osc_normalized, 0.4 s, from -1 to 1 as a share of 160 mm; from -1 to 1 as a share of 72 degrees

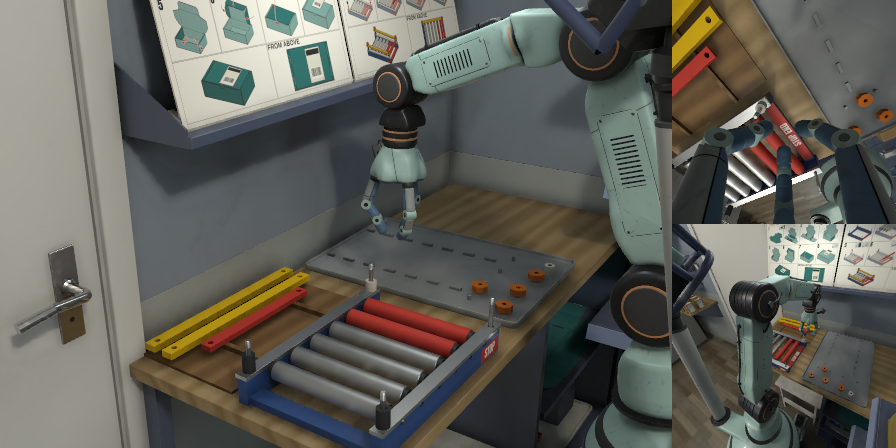R 406 -82 1013, 1 4 -100, -96 -27 -2, 29, tips 0 -23 146, 19 11 147, -19 11 147. Base. Camera -49 1118 1527, 40 -84 -37, -90 -43 -1

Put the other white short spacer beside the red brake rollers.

[-0.405, -0.471, -0.160, -0.005, 0.001, -0.036, 0.59, 0.000, 0.000, 0.000, 0.000, 0.000, 0.000, 0.000, 0.000, 0.000, 0.000, 0.000, 0.000]
